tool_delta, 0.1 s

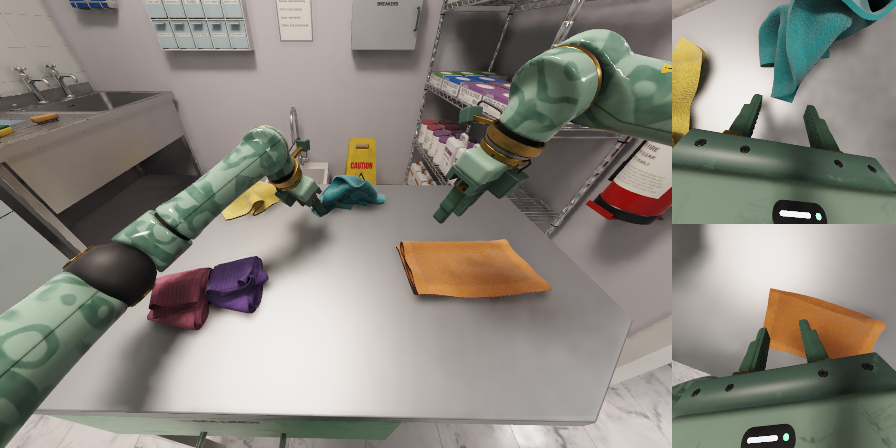R 206 241 322, -20 96 17, 86 9 50, 41. L -63 339 477, 31 87 39, 77 2 -64, 57. Base. Head 0 40. Camera 1220, 0 64 77, 100 0 0

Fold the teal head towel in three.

R500500500 L506500515500500500500 B500500500
